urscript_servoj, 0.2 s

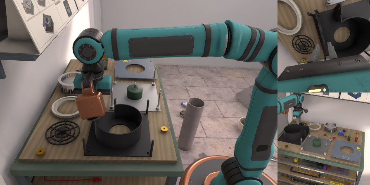R joints -4 4 93 0 83 -92, 693 50 114, 0 1 -100, -99 -11 0, 26. Camera 529 585 560, 3 -83 -56, -99 -8 7
servoj([-0.0756, 0.0623, 1.6274, 0.0077, 1.4525, -1.6063])
rq_move(195)

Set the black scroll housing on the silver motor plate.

servoj([-0.0763, 0.0620, 1.6556, 0.0028, 1.4185, -1.6052])
